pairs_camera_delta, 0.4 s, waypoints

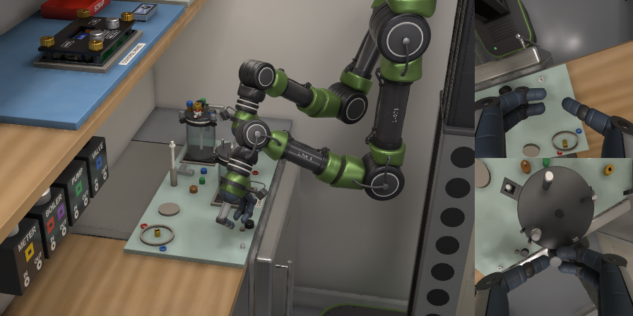R 31 -2 1934, 9 80 60, 58 -53 62, 9, tips 0 -14 129, 12 12 130, -12 12 130. L -4 167 1773, 0 87 49, -58 40 -71, 21, tips 0 20 129, 12 -18 130, -12 -19 130. Base. Camera 1117, 0 -87 -49

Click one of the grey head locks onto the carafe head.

R: position x=+0 y=-10 z=-6 grip=+10 thumb thumb_x=+0 thumb_y=-5 thumb_z=+0 index index_x=+0 index_y=+5 index_z=+0 middle middle_x=+0 middle_y=+4 middle_z=-1 | L: position x=+0 y=+0 z=+0 grip=-1 thumb thumb_x=+0 thumb_y=+0 thumb_z=+0 index index_x=+0 index_y=+0 index_z=+0 middle middle_x=+0 middle_y=+0 middle_z=+0 | base forward=+0 left=+0 turn_left=+0.0
